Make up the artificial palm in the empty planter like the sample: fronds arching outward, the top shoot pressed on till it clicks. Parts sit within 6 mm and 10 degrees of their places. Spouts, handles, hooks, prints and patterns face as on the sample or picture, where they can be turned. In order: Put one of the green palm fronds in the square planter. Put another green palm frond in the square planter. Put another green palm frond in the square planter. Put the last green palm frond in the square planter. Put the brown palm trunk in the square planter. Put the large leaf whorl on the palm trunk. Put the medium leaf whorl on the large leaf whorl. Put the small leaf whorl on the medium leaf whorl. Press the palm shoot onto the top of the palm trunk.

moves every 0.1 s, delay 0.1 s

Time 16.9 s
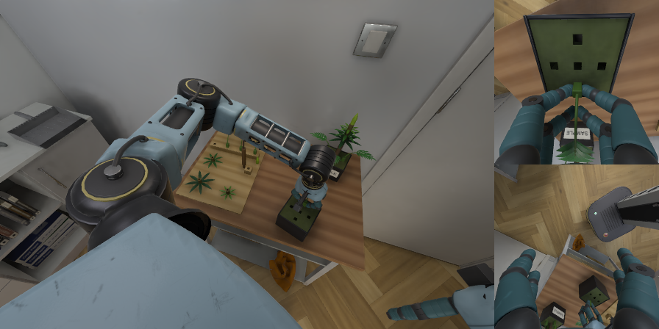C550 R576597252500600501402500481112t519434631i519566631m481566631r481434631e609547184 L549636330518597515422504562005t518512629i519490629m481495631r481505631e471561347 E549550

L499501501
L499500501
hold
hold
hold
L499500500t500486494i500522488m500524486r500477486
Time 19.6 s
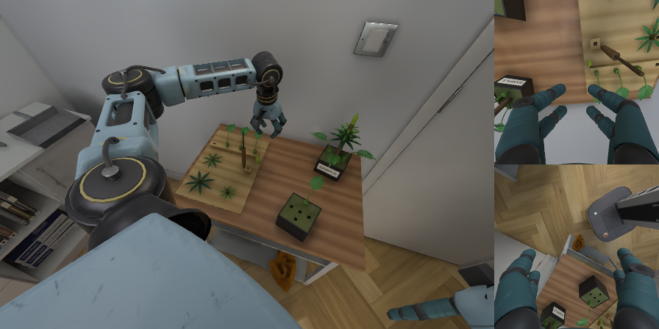C550 R575596252500600500402500481112t519434631i519566631m481566631r481434631e609546183 L513607384511598516411503546030t518523631i519477631m481477631r481523631e438554342 E549550

L432521547500493502500
L430526542500493502500
L430533536500493502500
L434539529500493502500
L447545520501494501500
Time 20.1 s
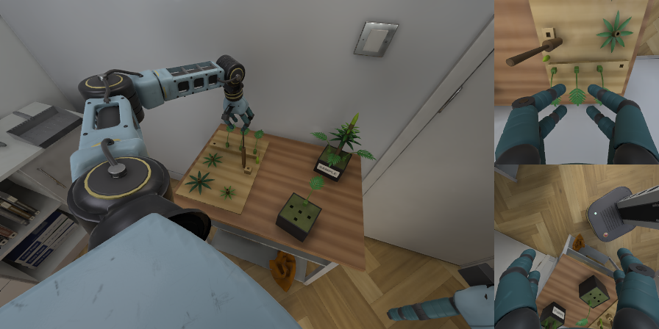C550 R576596252500600500402500481112t519434631i519566631m481566631r481434631e609546183 L487618401508598516407501537030t518523631i519477631m481477631r481523631e430554338 E549550

L463549512501495501500
L480546505
L491538501
L497524499
hold
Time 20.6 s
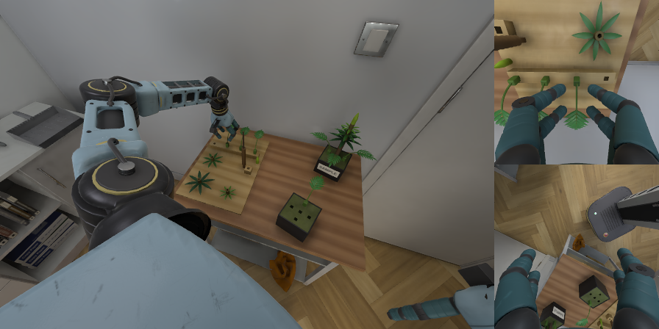C550 R576596252500600500402500481112t519434631i519566631m481566631r481434631e609546183 L478635405506598517406500533030t518523631i519477631m481477631r481523631e430556338 E549550

hold
hold
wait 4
L501499498
hold
hold
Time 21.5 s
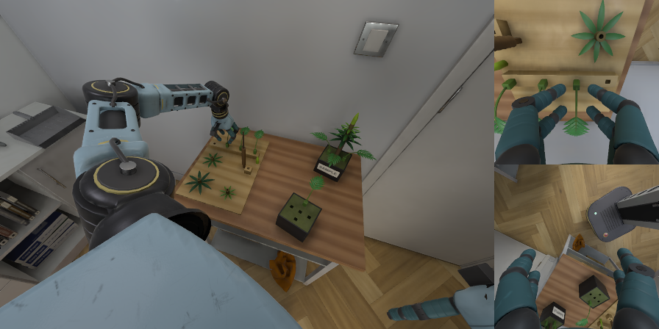C550 R576596252500600500402500481112t519434631i519566631m481566631r481434631e609546183 L478636405506598517406500533030t518523631i519477631m481477631r481523631e430557338 E549550

hold
hold
L501505502t500497499i500505499m500505499r500495499
L502511505499500500500t500487496i500520493m500520493r500481493
L503518508t500496499i500507498m500507498r500493498
L504521510t500488496i500519493m500519493r500482493
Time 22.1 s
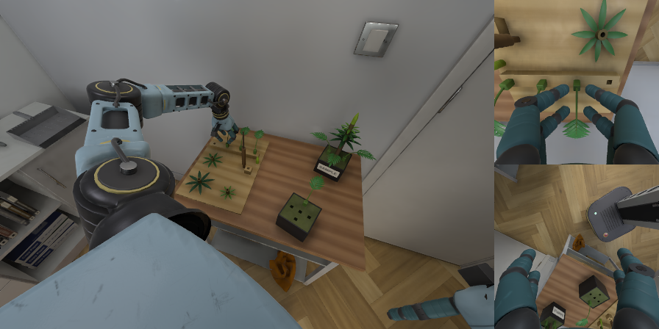C550 R576596252500600500402500481112t519434631i519566631m481566631r481434631e609546183 L479639406506598516406500533010t518515629i519489628m481489628r481512628e432558339 E549550

L503521510t500500502i500498503m500498503r500502503
L503518508
L502512504t500502503i500496504m500496504r500504504
Lt500504501m500500502r500500502
Lm500503501r500498501
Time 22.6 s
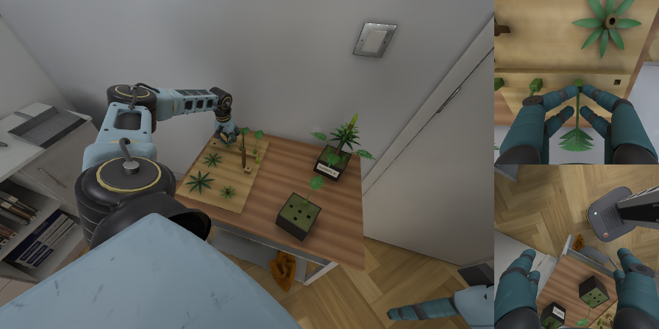C550 R576597252500600501402500481112t519434631i519566631m481566631r481434631e609547185 L480643410506599516406501533004t518515631i519495626m481489631r481512630e437561343 E549550

Li500495505m500504500r500497501
Li500495505m500504500r500496500
Lt500501500m500505500r500496500
Li500489505r500495500
Lt500499500i500492505m500502499r500497499
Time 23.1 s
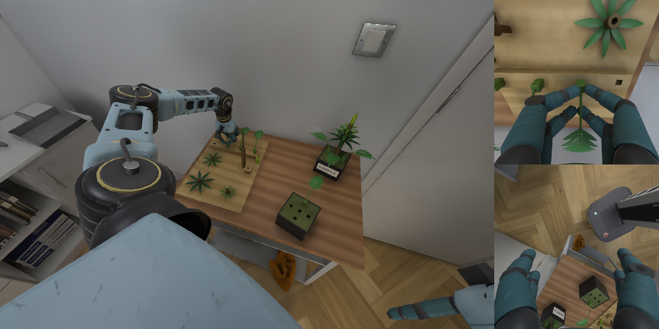C550 R576597252500600501402500481112t519434631i519566631m481566631r481434631e609547185 L480643410506599516406501533006t518519631i519497625m481494631r481508631e437561343 E549550

Lt500487495i500508497m500518489r500481489
Lt500476488i500522487m500532475r500467476
L497508502501501501500t500471484i500529479m500538467r500462467
Lr500463469
Lt500474486
Lt500479489
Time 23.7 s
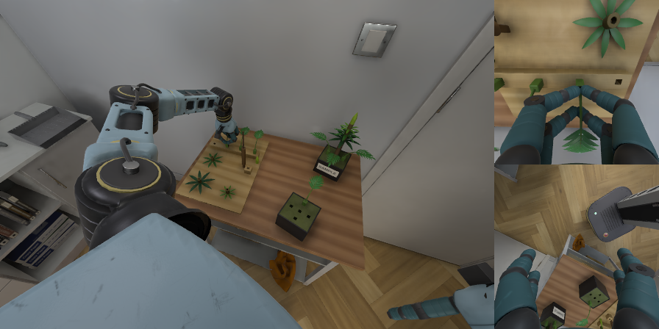C550 R576597252500600501402500481112t519434631i519566631m481566631r481434631e609547184 L480643410505599516406500533000t518511627i519497625m481496630r481505630e438561343 E549550

L498508502m500536469
L498502502t500485493i500520488m500527480r500473480
L498497502t500498500i500500501m500504495r500495495
L498495502t500508503i500485505m500486501r500512501
L498494501501500499500t500510504i500481506m500484502r500514502
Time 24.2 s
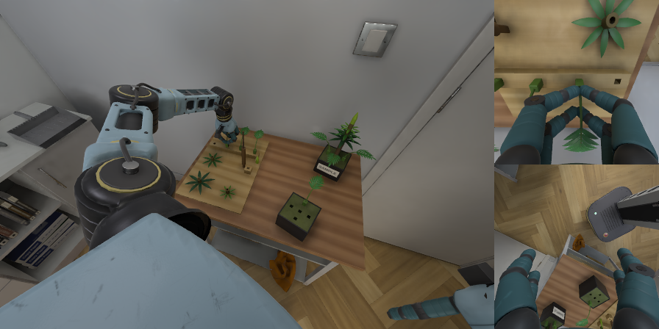C550 R576597252500600500402500481112t519434631i519566631m481566631r481434631e609546183 L480643409505599515406499534000t518511628i519496626m481494629r481507629e437561342 E549550

L498494500t500511504i500479506r500513502
L499495498i500487503
Lt500501500i500497500
Lm500499500
Li500503500
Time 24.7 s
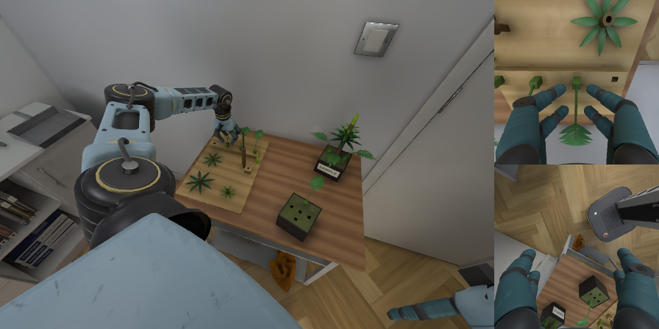C550 R576596252500600500402500481112t519434631i519566631m481566631r481434631e609546183 L480642409506599516406500533026t518521631i519478631m481480631r481520631e436560341 E549550

Li500502500
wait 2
L500503499
L500507499
L500510499
L500511499
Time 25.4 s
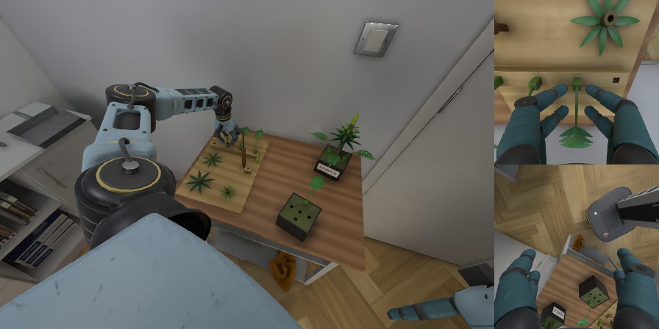C550 R576596252500600500402500481112t519434631i519566631m481566631r481434631e609546183 L480643409506599516406500534024t518520631i519480631m481480631r481520631e437561341 E549550

hold
hold
L500501499
Lt500495500i500505500m500505500r500495500
hold
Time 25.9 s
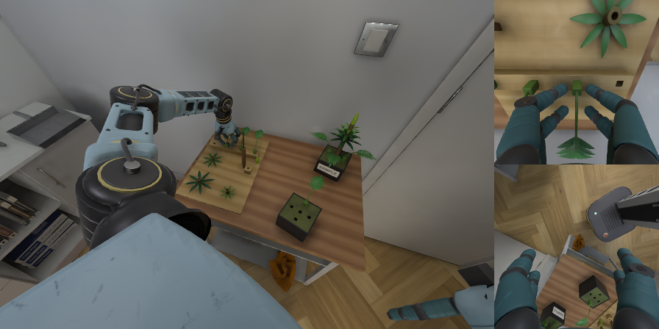C550 R576596252500600500402500481112t519434631i519566631m481566631r481434631e609546183 L480646409506599516406500533023t518520631i519480631m481481631r481519631e438562341 E549550

Lt500495500i500505500m500505500
Lt500495500i500505500m500505500r500495500
Lt500495500i500505500m500505500r500495500
Lt500495500i500505500m500505500
Lt501500500i500501500m500505500r500495500
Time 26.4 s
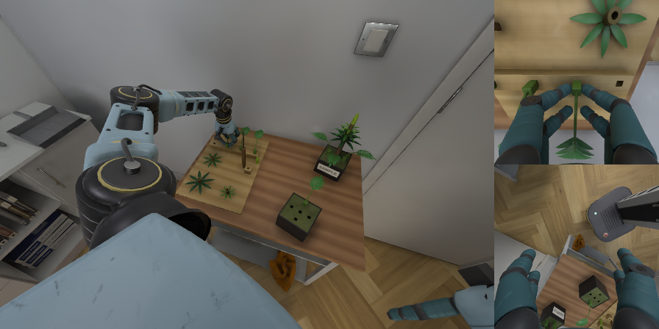C550 R576596252500600500402500481112t519434631i519566631m481566631r481434631e609546183 L480646409506599516406500533010t518513632i519487632m481488631r481512631e438562341 E549550

Lt500501500m500505500r500495500
Li500500499m500505500
Lm500505500r500495500
Lt500494498i500509497m500507497r500493497
Lt500482492i500526487m500523486r500477487
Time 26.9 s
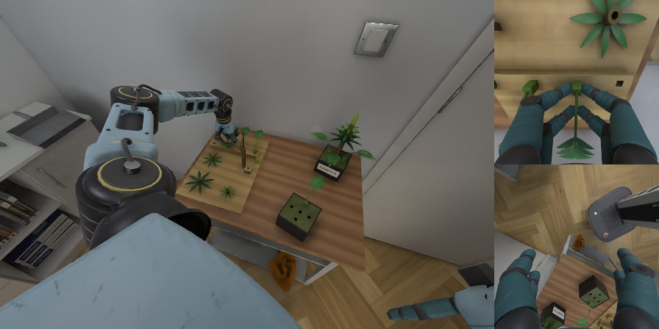C550 R576596252500600500402500481112t519434631i519566631m481566631r481434631e609546183 L480646409506599516406500533011t518514631i519487631m481494632r481507631e438562341 E549550

Lt500473484i500539474m500535472r500465473
Lt500471481i500541468m500538466r500462467
Li500541468m500537467r500463468
Lt500472483m500537468
Lt500473483
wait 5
L500490499
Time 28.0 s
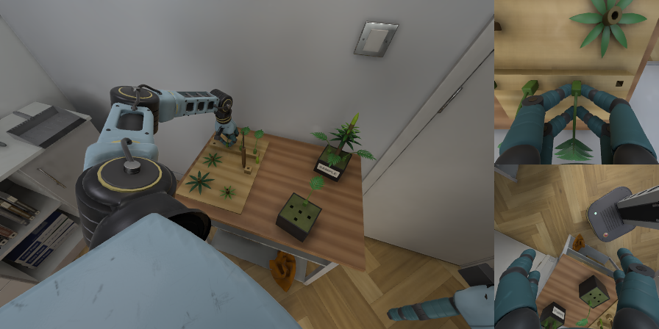C550 R576596252500600500402500481112t519434631i519566631m481566631r481434631e609546183 L480646409506599516406500533006t518511630i519489631m481496630r481505630e438562341 E549550

L500481498501501500500
L502469498501504500500
L506461496501508500500
L519452491500515500500
L532446484500522500500
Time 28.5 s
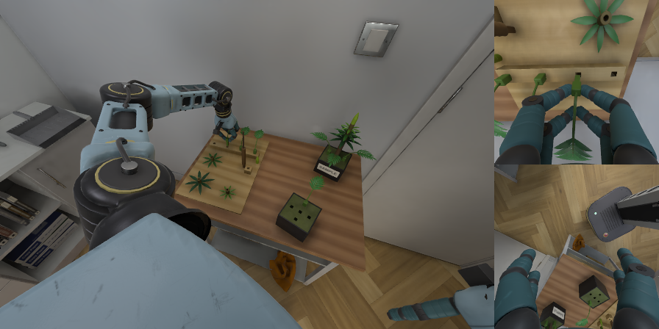C550 R576596252500600500402500481112t519434631i519566631m481566631r481434631e609546183 L481635409507598517408500540006t518511630i519489631m481496630r481505630e434558340 E549550

L547446475500528500500
L557450467500531499500
L563457460500533499500
L565463454500533499500
L565468449501533499500t501473484i500542467
